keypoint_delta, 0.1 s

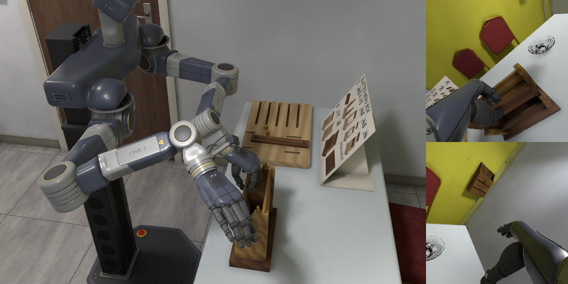R 31 708 662, 21 91 -36, 47 -42 -78, 96, tips 15 -12 123, 21 106 124, 4 106 125, -13 107 122, -28 104 102. L 71 862 978, 2 100 4, -98 1 21, 3, tips 14 -38 124, 23 -56 125, 6 -56 125, -10 -43 56, -22 -42 51. Base. Camera 1084, -2 58 81, 100 3 0

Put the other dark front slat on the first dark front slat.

R500500500t500500500r500500500l500500500 L498501499507500501498499503t501484494i498509497m500508496r500501501l501500500 B500500500
